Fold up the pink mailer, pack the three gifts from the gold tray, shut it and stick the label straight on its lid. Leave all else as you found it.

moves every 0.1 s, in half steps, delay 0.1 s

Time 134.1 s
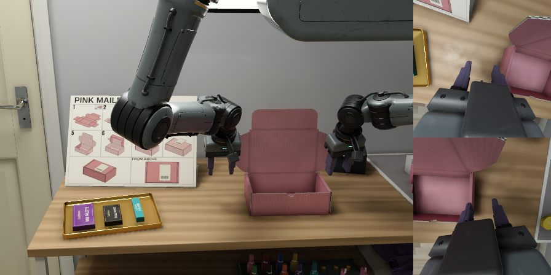C519 R596638578498593538594489532044e658568494 L503639576497592540599499510048e469570474

R543488488489470485500 L375506476490494500500
R530490491490476490500 L377504478490494500504e493494480
R518496495494486494500 L379506476490494500500
L375506476490494500503
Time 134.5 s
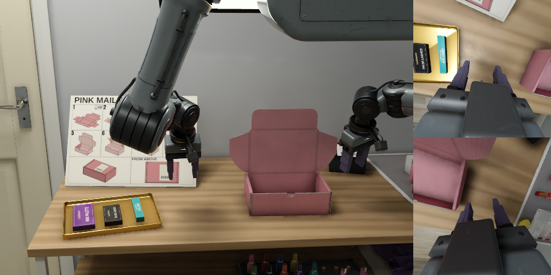C519 R603636576499595531586484549047e658568491 L475640571496594533599499515056e468569468

L377506474490494500500
L379504476492494500504
L379504476492496500500
L379506476490496500504
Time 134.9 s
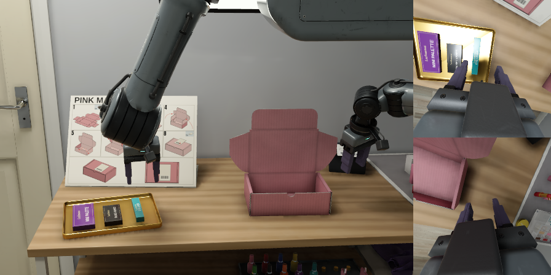C519 R603636576499595531585484549047e658568491 L448641565496596526598499519063e462566470

L379506478490494500500
L381506476490494500503
L391510479492496500500
L407518482494496500500
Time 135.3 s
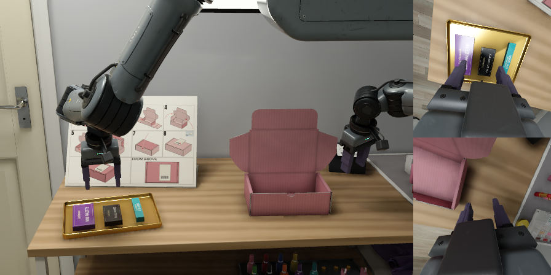C519 R603636576499595531586484549047e658568491 L422643560496598519598500522070e453561477

L441530487494498500500
L472536493
L492524498
hold
